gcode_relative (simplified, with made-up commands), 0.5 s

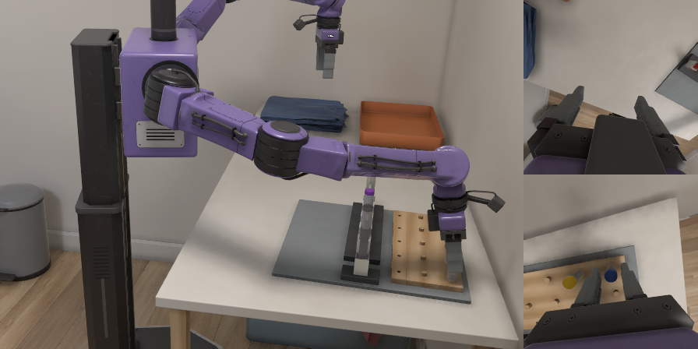R 655 -450 864, 19 -7 -98, -31 -95 0, 37. L 502 241 1102, 0 0 -100, 0 -100 0, 94. Base. Camera 115 -1522 1506, 11 92 -38, 99 -11 4

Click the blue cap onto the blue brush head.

T1 G91 G1 X0.3 Y0.7 Z12.8 A0.0 B0.0 C0.0 S0.0
